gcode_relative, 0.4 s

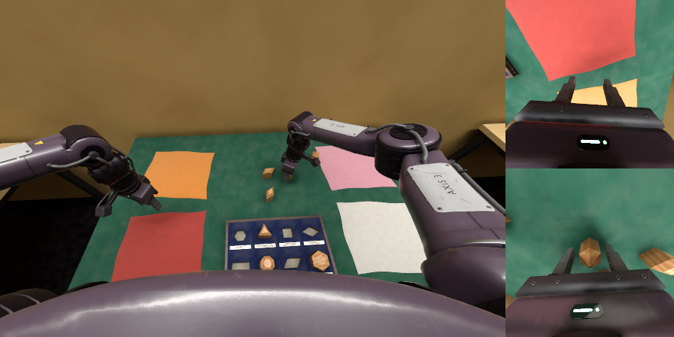R 580 -163 830, 0 0 -100, -88 47 0, 59. L 379 350 942, 0 0 -100, 30 95 0, 53. Base. Head 0 54. Camera 129 2 1505, 58 0 -82, 0 -100 0

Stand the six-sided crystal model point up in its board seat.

T1 G91 G1 X-0.1 Y0.1 Z0.0 A-0.1 B0.1 C0.0 S54.1
